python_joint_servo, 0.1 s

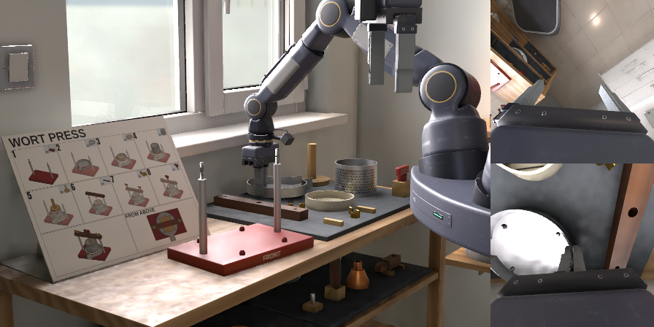R joints 39 47 -8 76 -11 44 4, 428 -557 41, 0 1 -100, 66 75 1, 4. L joints 13 6 -5 79 -19 88 -18, 393 421 407, 0 0 -100, 0 100 0, 110. Torso joints 575. Base. Camera 708 1430 490, -12 -98 -18, -99 12 -1
right.servo_j([0.688, 0.820, -0.144, 1.319, -0.194, 0.768, 0.069])
right.gripper.move(0.004)
left.servo_j([0.228, 0.106, -0.085, 1.385, -0.323, 1.542, -0.320])
left.gripper.move(0.110)
torso.move(0.575)
base.move(0.000, 0.000, 0.000)

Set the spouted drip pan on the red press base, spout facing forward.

right.servo_j([0.663, 0.707, -0.140, 1.466, -0.239, 0.745, 0.121])
right.gripper.move(0.000)
left.servo_j([0.229, 0.106, -0.085, 1.387, -0.323, 1.539, -0.321])
